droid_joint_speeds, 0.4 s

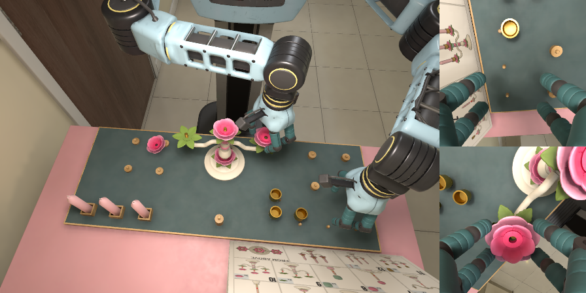R joints 89 1 -86 77 -92 94 37, 454 72 167, 0 0 -100, -79 -61 0, 41, tips 19 -29 131, 19 29 131, -19 28 131, -19 -28 131. L joints 86 33 -86 62 86 -90 24, 597 244 137, 0 0 -100, -100 9 0, 56, tips 19 36 131, 19 -36 131, -19 -36 131, -19 36 131. Torso joints 686. Base. Camera 783 -6 696, -48 -5 -87, -9 100 -1

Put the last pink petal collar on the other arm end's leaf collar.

[0.00, 0.00, 0.00, 0.00, 0.00, 0.00, 0.00, 0.76, 0.000, 0.000, 0.000, 0.000, 0.000, 0.000, 0.000, 0.000, 0.000, 0.000, 0.000, 0.000, 0.00, 0.00, 0.00, 0.00, 0.00, 0.00, 0.00, 0.49, 0.000, 0.000, 0.000, 0.000, 0.000, 0.000, 0.000, 0.000, 0.000, 0.000, 0.000, 0.000, 0.000, 0.000, 0.000, 0.000]
